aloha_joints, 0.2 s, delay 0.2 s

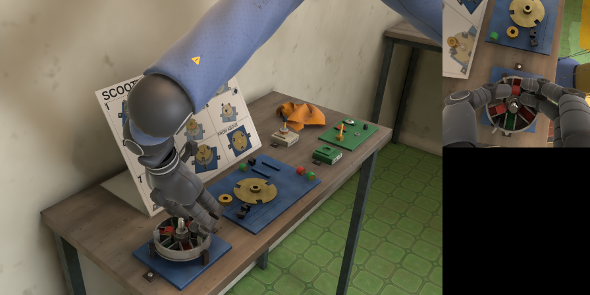R joints 128 -11 -121 95 -74 37 0, 651 147 66, 0 -37 -93, -100 -6 2, 14, tips 0 -20 159, 15 17 160, -15 17 160. Torso joints 539. Base. Camera 194 655 642, 52 -68 -51, -79 -61 1
[2.226, -0.199, -2.107, 1.658, -1.296, 0.653, -0.005, 0.09, 0.000, -0.020, 0.159, 0.015, 0.017, 0.160, -0.015, 0.017, 0.160, 0.539, 0.000, 0.000, 0.000]

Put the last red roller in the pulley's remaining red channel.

[2.257, -0.207, -2.123, 1.661, -1.269, 0.681, -0.002, 0.09, 0.000, -0.019, 0.158, 0.015, 0.017, 0.160, -0.015, 0.018, 0.160, 0.539, 0.000, 0.000, 0.000]
